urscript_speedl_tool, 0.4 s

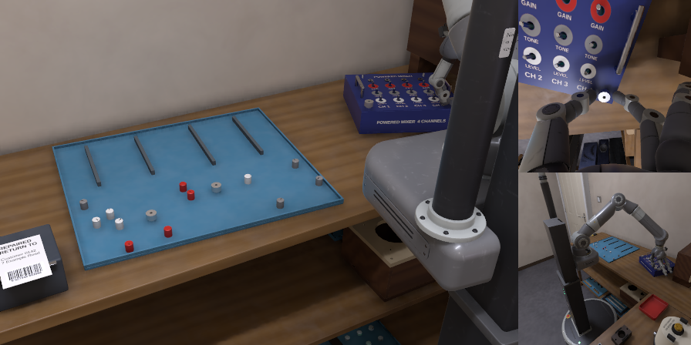R 492 657 1362, 0 100 0, 96 0 29, 27, tips 0 -27 176, 30 122 159, 0 24 178, -30 124 157. Base. Camera 1549, 0 55 84, 100 0 0

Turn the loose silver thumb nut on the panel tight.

speedl(in_tool([0.000, 0.000, 0.000, 0.00, 0.00, 0.00]), a=5)
rq_move(226)
set_thumb([0.000, 0.015, 0.000])
set_index([0.000, -0.002, 0.004])
set_middle([0.000, -0.013, -0.001])
set_ring([0.000, 0.000, 0.000])
set_base([0.000, 0.000, 0.000])
